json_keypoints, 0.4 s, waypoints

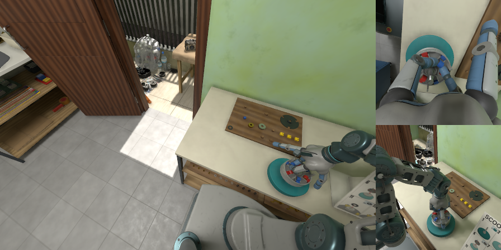R 390 -151 919, 7 13 -99, 88 -48 0, 10, tips 0 -13 157, 115 0 146, 0 16 157, -108 0 150. Base. Camera 5 192 1543, 51 23 -83, 41 -91 0
{"arm": {"points": [381.5, -166.7, 1037.5, 376.9, -143.5, 918.9, 403.1, -158.0, 918.8], "thumb": [0.0, -13.3, 157.5], "index": [115.0, 0.0, 145.9], "middle": [0.0, 15.6, 157.1], "ring": [-107.5, 0.0, 150.0]}, "base": [0.0, 0.0, 0.000]}

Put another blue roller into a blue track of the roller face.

{"arm": {"points": [381.7, -166.2, 1030.4, 381.6, -145.5, 911.8, 399.1, -155.2, 911.8], "thumb": [0.0, -9.6, 155.6], "index": [115.3, 0.0, 146.1], "middle": [0.0, 9.3, 154.1], "ring": [-107.2, 0.0, 150.2]}}
